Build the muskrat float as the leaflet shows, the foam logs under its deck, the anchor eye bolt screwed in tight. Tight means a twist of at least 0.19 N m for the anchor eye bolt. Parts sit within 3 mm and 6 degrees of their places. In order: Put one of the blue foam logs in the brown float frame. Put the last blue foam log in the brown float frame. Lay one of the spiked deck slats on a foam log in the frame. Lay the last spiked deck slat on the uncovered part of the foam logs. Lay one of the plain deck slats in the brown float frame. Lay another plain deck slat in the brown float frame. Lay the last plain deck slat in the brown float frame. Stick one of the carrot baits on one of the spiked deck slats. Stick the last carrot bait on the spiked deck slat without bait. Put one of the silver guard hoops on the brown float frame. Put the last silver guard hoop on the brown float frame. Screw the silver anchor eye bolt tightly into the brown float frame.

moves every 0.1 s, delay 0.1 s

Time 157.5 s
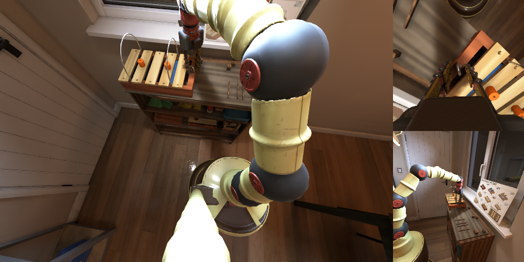C570 R496627385500600500415500447045e532537288

R501498499500487501500
R501498499500465501500
R501498499500447500500
R501499499501441500500
R500499499500440500500
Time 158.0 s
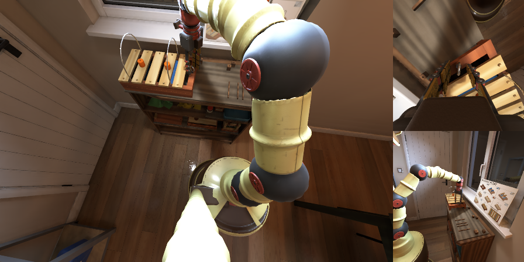C570 R496627385500600500444500417045e532537288

R501498499500440500500
R501498499500440500500
R501498499500441501500
R501498498500441501500
R501498499500440500500
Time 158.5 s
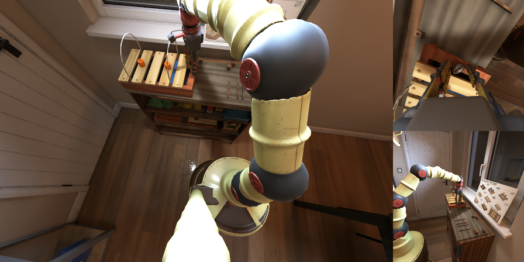C570 R496627385500600500552500415045e532537288

R501498499501440500500
R501498499501440500500
R501498499500440500500
R501498499500440500500
R501499499500441500500
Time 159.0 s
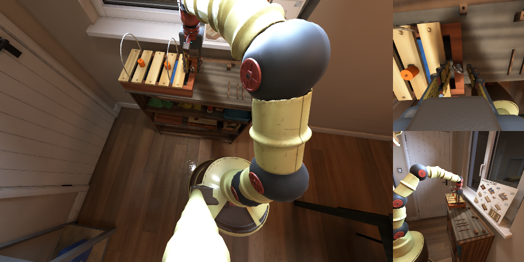C570 R496627385500600500600500503045e532537288

R501498499500441500500
R501498498500440500500
R500498499500440501500
R501498499500440501500
R501498499501440500500
